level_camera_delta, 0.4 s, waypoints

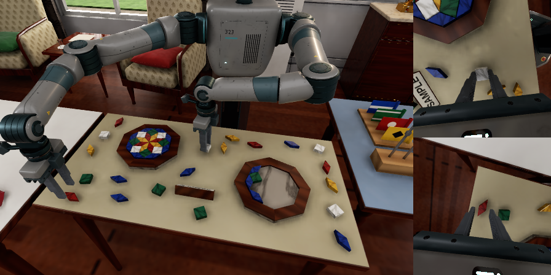R -455 637 436, 0 100 0, 8 0 100, 40. L 0 660 664, 0 100 0, 36 0 93, 34. Base. Camera 695, 0 68 73, 100 -1 0

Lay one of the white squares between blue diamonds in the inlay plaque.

R500500500 L527466470500467500490 B500500500
